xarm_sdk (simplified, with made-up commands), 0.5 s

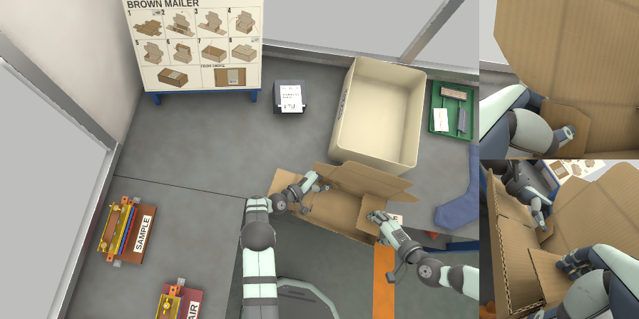R 469 -98 899, 21 14 -97, 84 48 25, 68, tips 12 0 105, 17 79 105, 3 83 105, -11 79 102. L 603 42 863, 10 -93 -36, -94 4 -35, 2, tips 14 -34 102, 17 -50 106, 3 -47 105, -10 -45 101. Base. Camera 304 302 1827, 32 6 -94, 17 -98 0
right.set_servo_cartesian([469.1, -98.3, 898.7, 165.5, -0.8, 120.1])
right.set_gripper_position(719)
right.move_thumb(12.3, 0.1, 104.5)
right.move_index(17.4, 78.6, 105.4)
right.move_middle(3.1, 83.2, 105.1)
right.move_ring(-10.5, 79.1, 102.4)
left.set_servo_cartesian([602.9, 42.0, 862.8, -135.9, -60.1, -132.3])
left.set_gripper_position(24)
left.move_thumb(14.0, -33.9, 102.1)
left.move_index(17.0, -50.2, 105.6)
left.move_middle(2.9, -47.3, 104.9)
left.move_ring(-10.3, -45.4, 101.2)
base.move(0.0, 0.0, 0.0)

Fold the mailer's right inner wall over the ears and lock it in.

right.set_servo_cartesian([456.1, -90.7, 894.8, 168.5, -3.0, 107.8])
right.set_gripper_position(831)
right.move_thumb(12.6, -7.3, 104.0)
right.move_index(17.4, 85.9, 104.9)
right.move_middle(3.7, 84.7, 105.8)
right.move_ring(-10.5, 86.8, 102.3)
left.set_servo_cartesian([602.5, 40.4, 858.7, -136.1, -60.0, -131.7])
left.set_gripper_position(0)
left.move_thumb(12.8, -45.1, 97.8)
left.move_index(16.7, -39.9, 102.3)
left.move_middle(3.2, -43.2, 103.3)
left.move_ring(-10.6, -43.1, 100.7)
base.move(-0.1, 0.0, 0.0)
